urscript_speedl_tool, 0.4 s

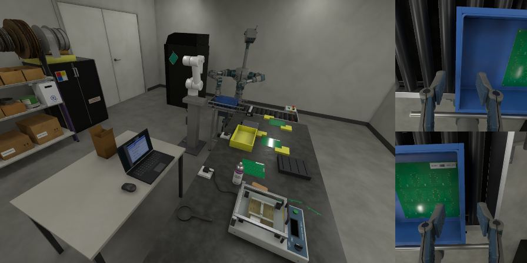R 339 779 2373, 0 100 0, -92 0 40, 50. L 603 783 2261, 0 100 1, -91 0 40, 48. Base. Camera 1706, 3 52 86, 100 -5 0

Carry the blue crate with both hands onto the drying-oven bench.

speedl(in_tool([-0.017, 0.006, 0.065, 0.02, 0.01, 0.00]), a=5) # right
rq_move(147) # right
speedl(in_tool([0.006, -0.012, 0.067, 0.00, 0.01, 0.02]), a=5) # left
rq_move(152) # left
set_base([0.000, 0.000, 0.000])
